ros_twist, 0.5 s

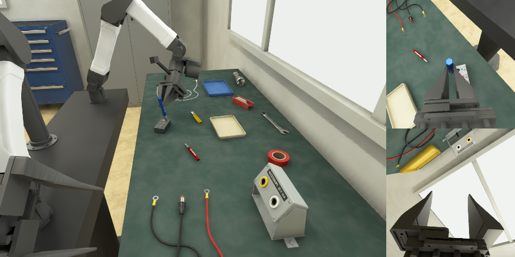R 237 -426 192, 99 -1 -16, 10 79 60, 75. L 334 111 113, -25 -68 -69, -86 48 -16, 11. Camera 358 -657 467, 9 85 -52, 99 -12 -2

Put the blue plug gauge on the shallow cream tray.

right_twist: {linear: {x: 0.000, y: 0.000, z: 0.000}, angular: {x: 0.00, y: 0.00, z: 0.00}}
right_gripper: {position: 0.075}
left_twist: {linear: {x: 0.050, y: 0.001, z: 0.013}, angular: {x: 0.00, y: -0.60, z: -0.39}}
left_gripper: {position: 0.001}
